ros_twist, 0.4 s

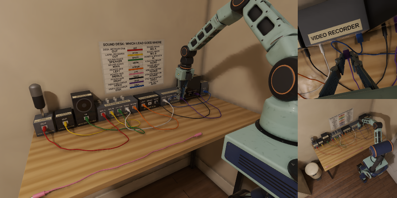R 634 -112 77, 17 1 -99, 0 -100 -1, 19. Base. Camera -136 512 437, 83 -43 -36, -46 -89 -2

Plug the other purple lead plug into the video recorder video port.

twist: {linear: {x: 0.041, y: -0.010, z: -0.038}, angular: {x: 0.00, y: 0.00, z: 0.00}}
gripper: {position: 0.000}
cmd_vel: {linear: {x: 0.000, y: 0.000}, angular: {z: 0.000}}
